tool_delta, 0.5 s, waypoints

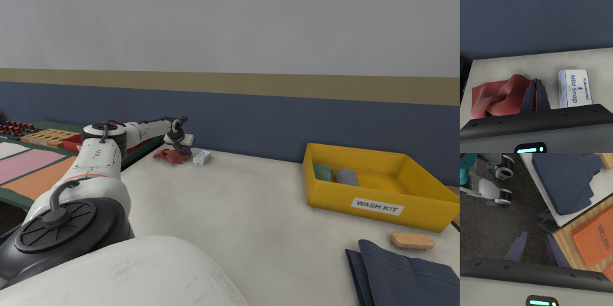R 418 240 -207, 7 98 17, 84 -15 53, 50. L -222 443 809, 8 82 56, 98 5 -20, 5. Base. Head 57 29. Camera 462, 0 48 88, 100 0 0

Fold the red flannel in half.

R501500500 L504492483499500499501 B500500500
